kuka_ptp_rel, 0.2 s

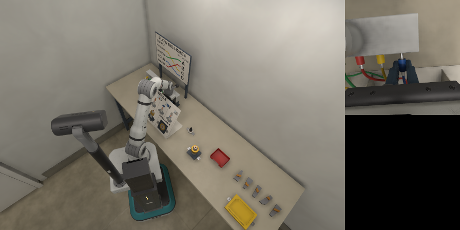R joints 37 31 104 -7 36 -149, 499 -347 959, 8 -14 -99, -89 -46 -1, 14. Torso joints 527. Base. Camera -489 -99 2195, 55 -15 -82, -25 -97 1

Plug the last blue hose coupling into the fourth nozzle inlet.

PTP_REL {A1 -0.13, A2 0.32, A3 -0.16, A4 -0.79, A5 -0.24, A6 0.79}
GRIP(0.4)
